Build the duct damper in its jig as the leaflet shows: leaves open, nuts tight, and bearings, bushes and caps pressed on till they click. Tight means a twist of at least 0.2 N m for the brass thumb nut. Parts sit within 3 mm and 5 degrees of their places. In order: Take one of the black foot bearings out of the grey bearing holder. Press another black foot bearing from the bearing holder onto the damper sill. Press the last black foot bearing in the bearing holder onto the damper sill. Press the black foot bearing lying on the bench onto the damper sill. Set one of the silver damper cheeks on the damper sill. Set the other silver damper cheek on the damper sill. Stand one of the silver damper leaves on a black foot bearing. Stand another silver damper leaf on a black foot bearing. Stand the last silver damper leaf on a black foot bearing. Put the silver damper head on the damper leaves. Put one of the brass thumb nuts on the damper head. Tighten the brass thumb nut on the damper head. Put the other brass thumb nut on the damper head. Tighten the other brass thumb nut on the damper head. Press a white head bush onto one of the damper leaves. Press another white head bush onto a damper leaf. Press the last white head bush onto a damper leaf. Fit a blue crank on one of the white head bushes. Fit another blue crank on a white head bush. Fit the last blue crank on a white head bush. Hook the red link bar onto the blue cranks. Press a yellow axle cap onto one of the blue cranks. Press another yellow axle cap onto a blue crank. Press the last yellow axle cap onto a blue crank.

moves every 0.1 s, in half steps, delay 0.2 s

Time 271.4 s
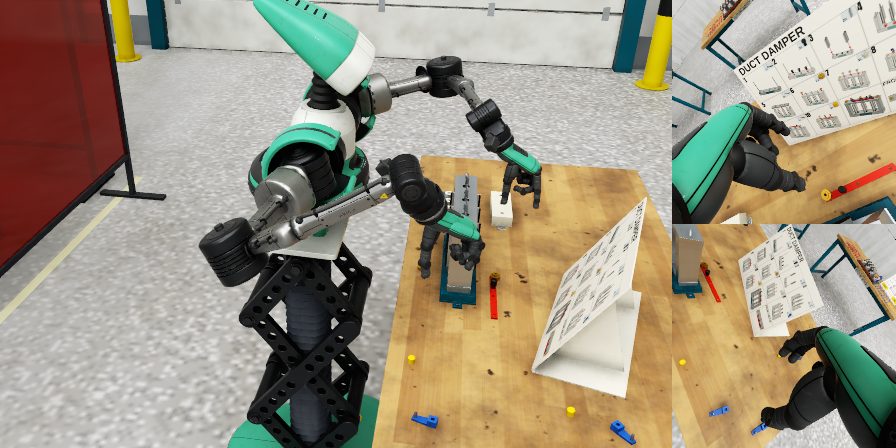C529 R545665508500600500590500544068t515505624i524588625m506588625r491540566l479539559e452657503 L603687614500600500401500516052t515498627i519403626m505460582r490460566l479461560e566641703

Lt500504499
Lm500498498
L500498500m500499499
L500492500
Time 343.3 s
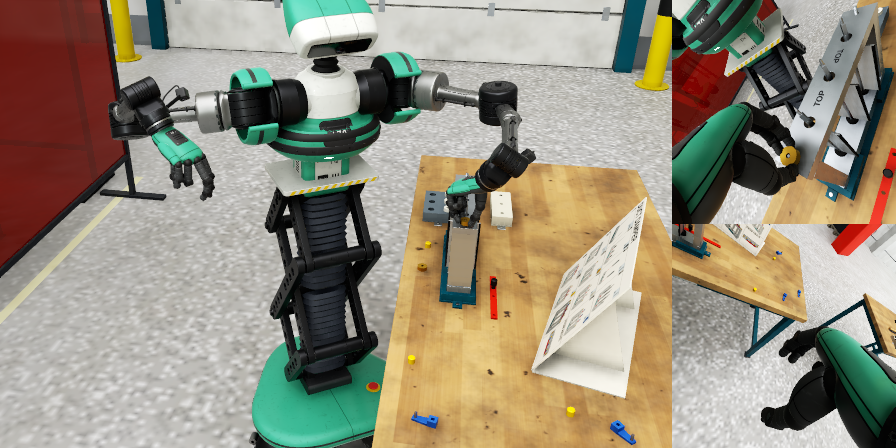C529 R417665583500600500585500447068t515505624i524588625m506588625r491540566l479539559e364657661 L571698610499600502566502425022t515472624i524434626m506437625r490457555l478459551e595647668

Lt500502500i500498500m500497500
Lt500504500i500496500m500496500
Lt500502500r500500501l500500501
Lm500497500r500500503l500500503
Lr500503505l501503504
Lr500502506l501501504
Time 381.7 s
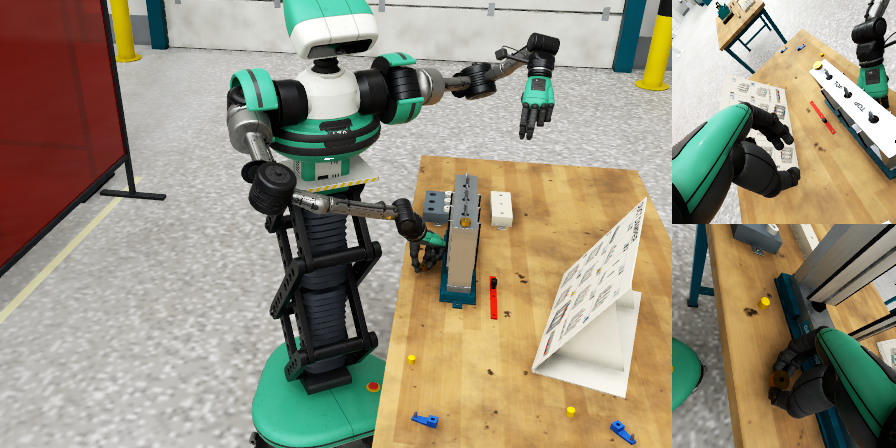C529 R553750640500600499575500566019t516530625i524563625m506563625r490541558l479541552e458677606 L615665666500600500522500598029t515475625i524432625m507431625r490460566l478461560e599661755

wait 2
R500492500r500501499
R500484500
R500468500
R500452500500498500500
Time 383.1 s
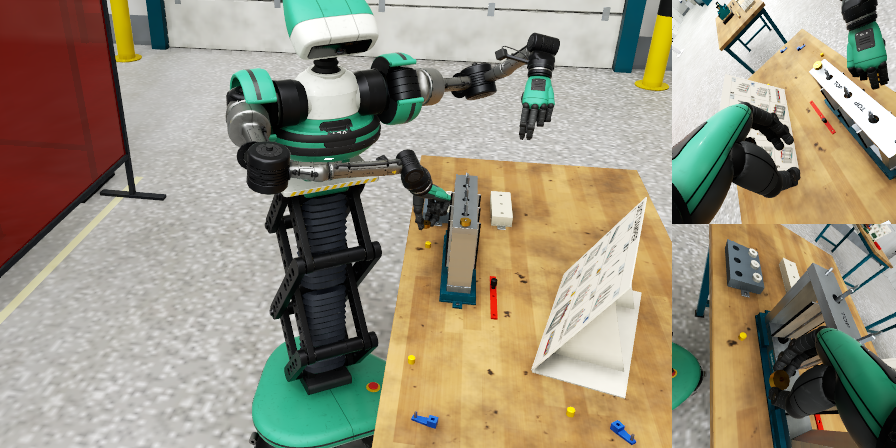C529 R553710640500600500568500573018t516530624i524563625m507563625r490543556l478541551e457660601 L615665666500600500522500598029t515475625i524432625m507431625r490460566l478461560e599661755

R500388497501486502500l500501499e515450504
R498394491500486500500m500492497e514454505
R493408478500488500500
R484430462501488502500
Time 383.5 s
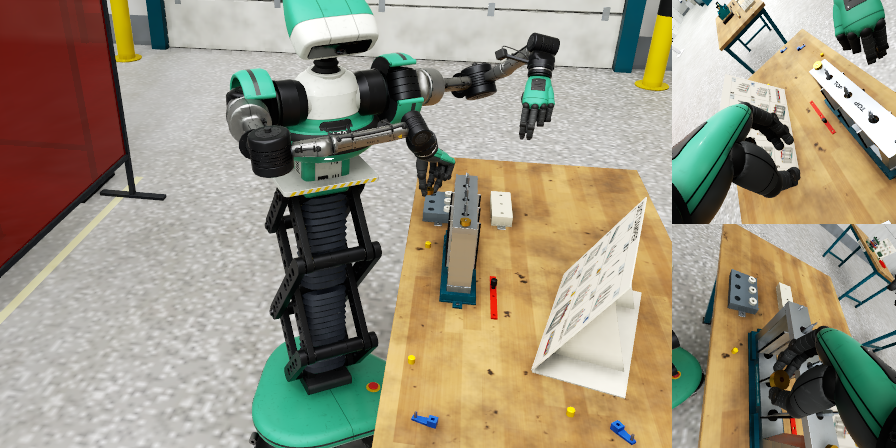C529 R553686640501600500561500580018t515530624i524563625m506563625r490543556l478542551e459650602 L615665666500600500522500598029t515475625i524432625m507431625r490460566l478461560e599661755

R474452439501488502500
R467474420500488500500
R462488406500488500500
R459496403501488502500e481500494
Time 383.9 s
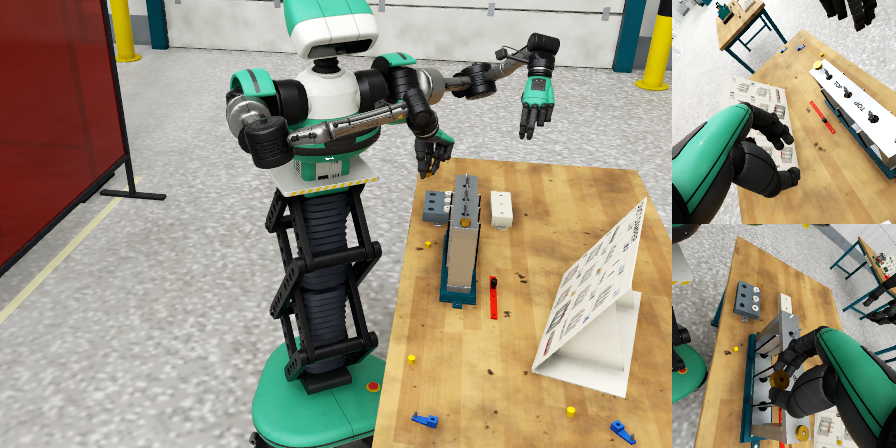C529 R548675628501600500553500585018t515530624i524563625m506563625r490543556l478542551e457648601 L615665667500600500522500598029t515475625i524432625m507431625r490460566l478461560e599661755

R463500415501490502500e485496496
R471502432498492501500
R482500453
R488500471500498503500t500510497
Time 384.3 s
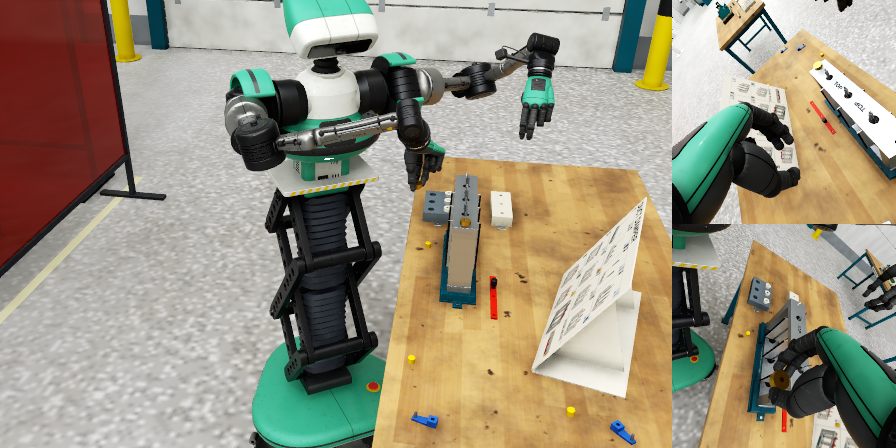C529 R540675608500600500546499589018t515530624i524563625m506563625r490543556l478542551e453648600 L615665666500600500522500598029t515475625i524432625m507431625r490460566l478461560e599660755

R495500486t499508498i500497499m500494497
R498500497500498500500
Rl500499501
Rt500509498i499498500
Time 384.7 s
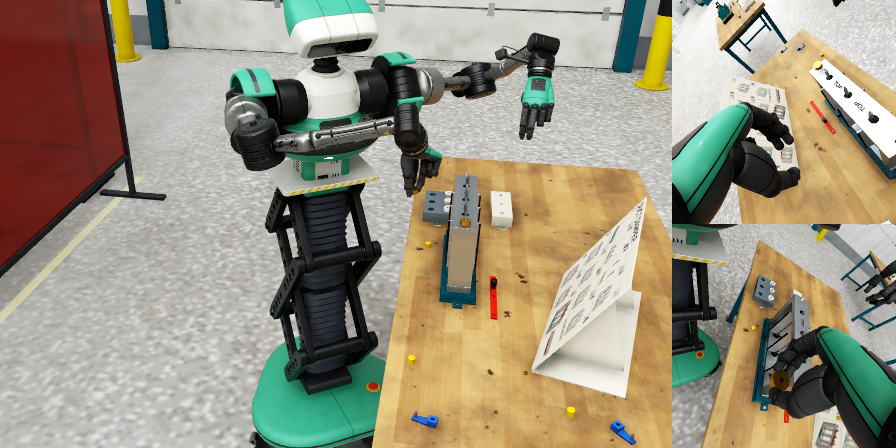C529 R539675605500600501545499589018t515529625i524562625m506563625r490543556l478542551e453648600 L615665666500600500522500598029t515475625i524432625m507431625r490460566l478461560e599661755

hold
B500499505
B500498514
B501497523
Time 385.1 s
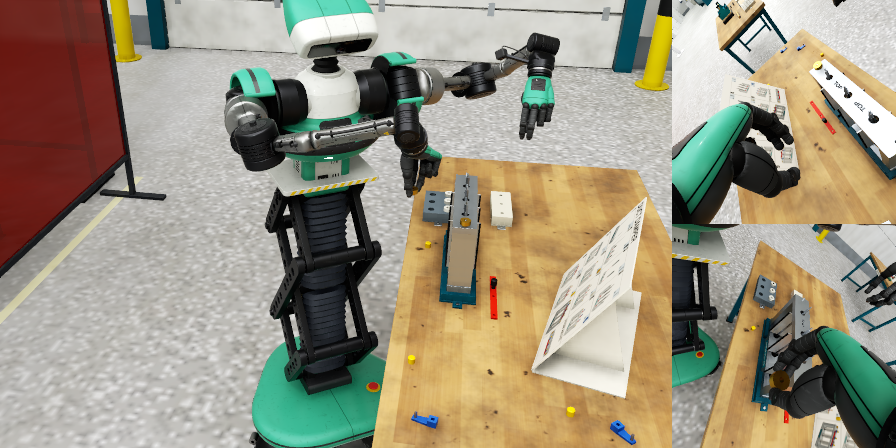C529 R540675606500600501545499589019t515529625i523563625m507563625r490543556l478541551e454648600 L615665667500600500521500598029t515475625i524432625m507431625r490460566l478461560e598661756

B501496532
B501494542
B501493551
B502492558
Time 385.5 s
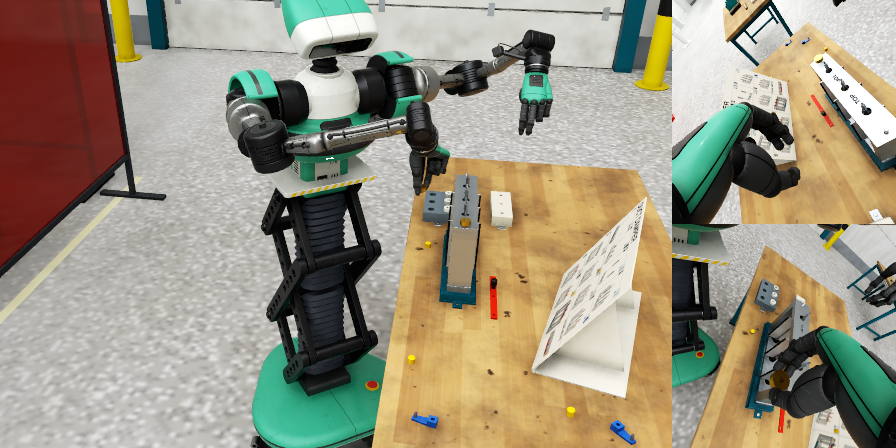C529 R547675610500600501536499593019t515529625i523563625m507563625r490543556l478541551e461648596 L616665678500600500512500599029t515475625i524432625m507431625r490460566l478461560e591661765

B502491565
B502490571
B502490575
B502490579
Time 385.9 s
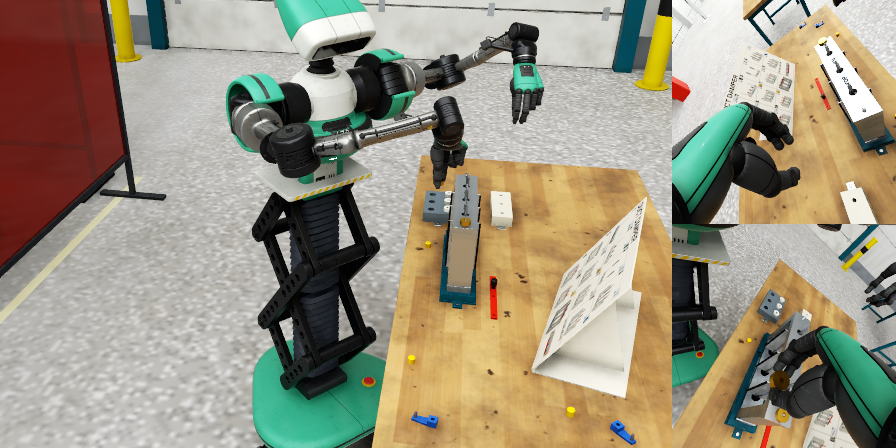C529 R559675621500600501518500598019t515529625i523563625m507563625r490543556l478541551e478648591 L614665701500600500493500600029t515475625i524432625m507431625r490460566l478461560e573661781

B502489582
B502488583
B503489582
B503489581
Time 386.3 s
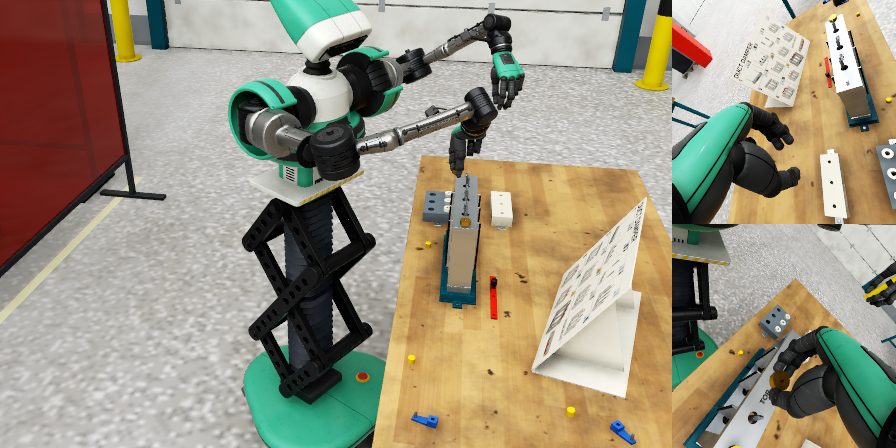C529 R571675638500600500494500600019t515529625i523563625m507563625r490543556l478541551e500648590 L606665729500600500470500595029t515475625i524432625m507431625r490460566l478461560e547661797

B502489578
B502490574
B502491570
B502491564
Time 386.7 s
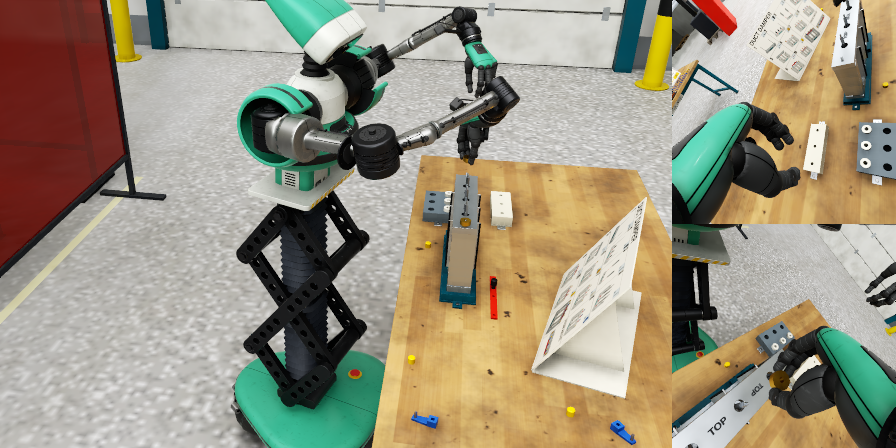C529 R580675658500600500469500595019t515529625i523563625m507563625r490543556l478541551e521648593 L590665755500600500446500584029t515475625i524432625m507431625r490460566l478461560e519661806

B501492557
B501493549
B501495540
B501496531
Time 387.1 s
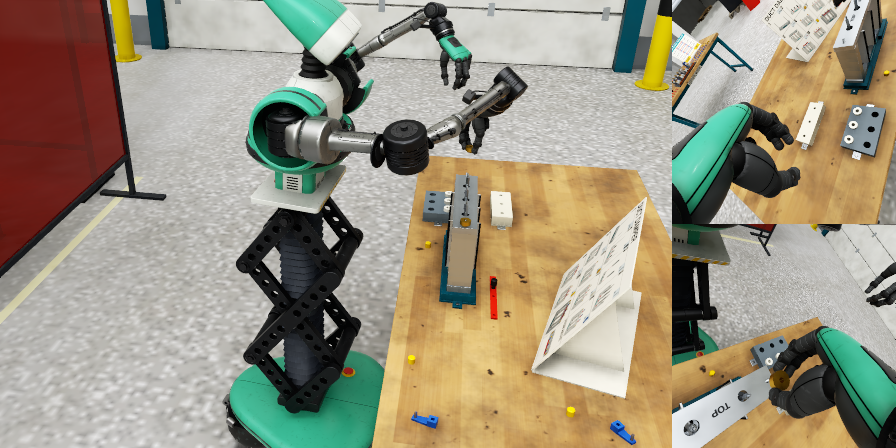C529 R582675671499600500455500589019t515529625i523563625m507563625r490543556l478541551e535648599 L578665768500600500434500575029t515475625i524432625m507431625r490460566l478461560e496661808

B501497521
B500498512
hold
hold
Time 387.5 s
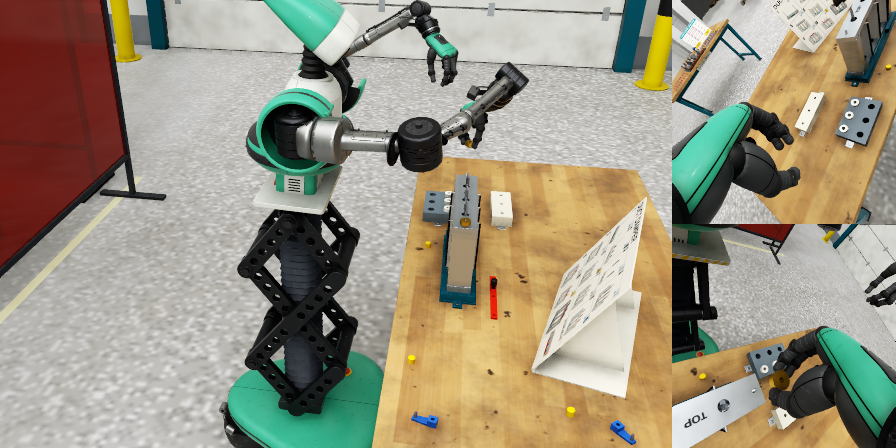C529 R583675677499600500449500586019t515529625i523563625m507563625r490543556l478541551e541648602 L572665774500600500429500571029t515475625i524432625m507431625r490460566l478461560e488661808

hold
hold
hold
R501508502
R500520503
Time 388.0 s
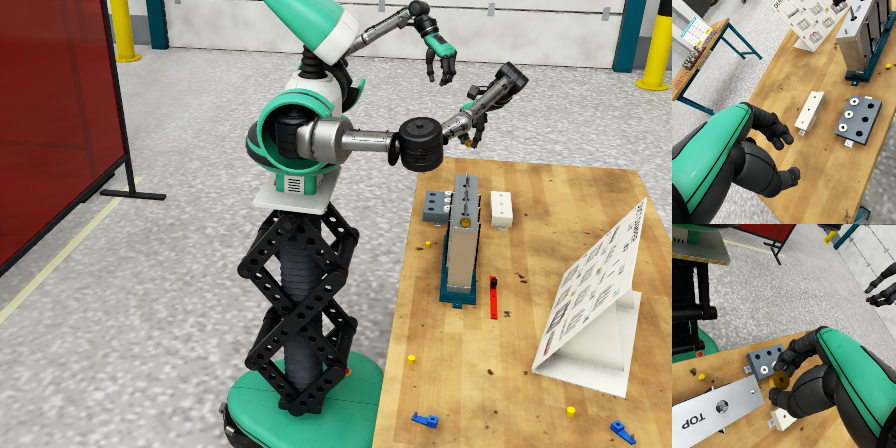C529 R582675677499600500449500586019t515529625i523563625m507563625r490543556l478541551e541648602 L571665774500600500429500571029t515475625i524432625m507431625r490460566l478461560e488661808

R501538504t501509498i500498499r500500501
R501552504
R501560504499498498500
R500558503
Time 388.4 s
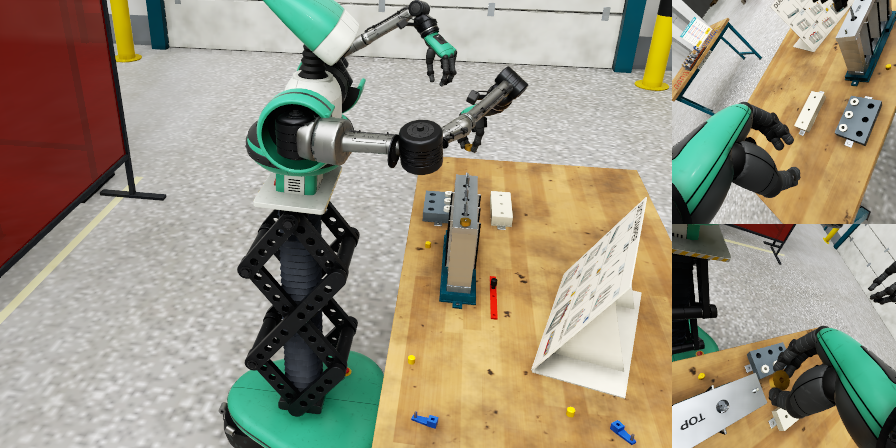C529 R583681678499600500449500586019t515529625i524563625m507563625r490543556l478541551e541652602 L571665774500600500429500571029t515475625i524432625m507431625r490460566l478461560e488661808

R498542501e496516495
R500524500e496508495
R500510500e499502498
hold
